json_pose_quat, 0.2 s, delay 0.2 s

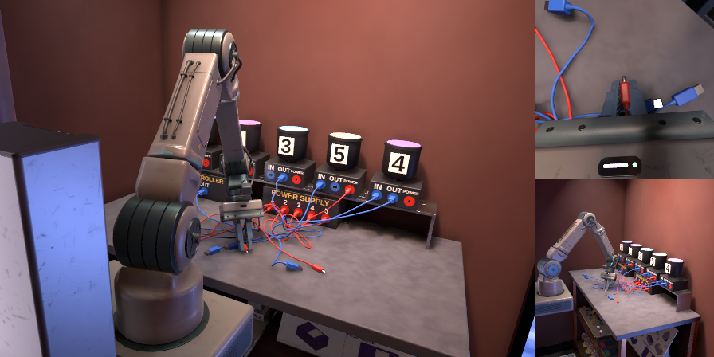R 440 30 15, -33 -34 -88, -72 70 0, 12. Base. Camera -385 -375 502, 88 37 -30, 41 -91 6
{"arm": {"position": [0.440, 0.030, 0.015], "rotation": [0.225, 0.378, -0.893, 0.095], "gripper": 0.012}, "base": [0.000, 0.000, 0.000]}

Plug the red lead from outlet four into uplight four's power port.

{"arm": {"position": [0.429, 0.019, 0.017], "rotation": [0.224, 0.378, -0.893, 0.095], "gripper": 0.000}, "base": [0.000, 0.000, -0.001]}
